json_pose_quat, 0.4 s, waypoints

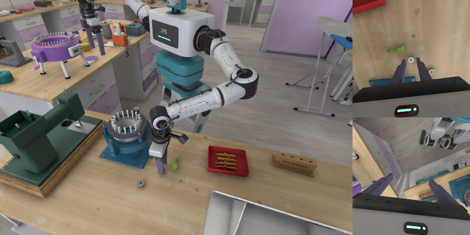R 375 -333 303, 0 0 -100, 0 100 0, 128. L 479 389 49, 0 0 -100, 82 57 0, 37. Base. Camera 744 759 685, -52 -57 -64, -75 66 2
{"right": {"position": [0.375, -0.333, 0.303], "rotation": [0.000, 0.000, -1.000, 0.000], "gripper": 0.128}, "left": {"position": [0.479, 0.389, 0.049], "rotation": [0.001, 0.462, 0.887, 0.000], "gripper": 0.037}, "base": [0.000, 0.000, 0.000]}

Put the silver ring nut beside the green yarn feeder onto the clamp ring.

{"left": {"position": [0.478, 0.389, 0.015]}}
